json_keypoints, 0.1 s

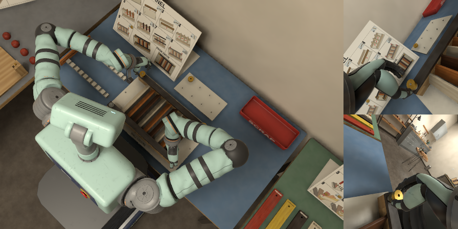R 258 -181 926, 0 0 -100, -77 -64 0, 21, tips 13 22 104, 21 55 105, 6 56 105. L 458 184 943, 0 0 -100, -97 22 0, 38, tips 13 -14 104, 20 -65 105, 5 -65 105. Base. Camera 6 -306 2305, 27 18 -95, 67 -74 5
{"right": {"points": [257.8, -181.8, 1045.7, 273.7, -168.5, 925.7, 242.4, -194.5, 925.6], "thumb": [12.9, 22.3, 104.4], "index": [20.5, 55.4, 105.1], "middle": [5.8, 55.9, 105.0]}, "left": {"points": [457.9, 184.0, 1063.1, 429.1, 190.9, 943.2, 485.9, 177.8, 943.0], "thumb": [12.9, -13.9, 104.4], "index": [19.9, -64.9, 105.2], "middle": [5.3, -64.9, 105.1]}, "base": [0.0, 0.0, 0.000]}

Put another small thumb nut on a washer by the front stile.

{"right": {"points": [257.4, -182.1, 1040.3, 267.5, -173.6, 920.4, 247.9, -189.9, 920.2], "thumb": [13.9, 31.6, 102.4], "index": [19.8, 51.3, 104.1], "middle": [5.6, 51.5, 103.6]}, "left": {"points": [457.8, 183.9, 1063.1, 429.2, 190.7, 943.2, 485.7, 177.7, 943.0], "thumb": [12.7, -13.6, 104.4], "index": [20.1, -64.8, 104.5], "middle": [5.4, -65.1, 105.4]}}
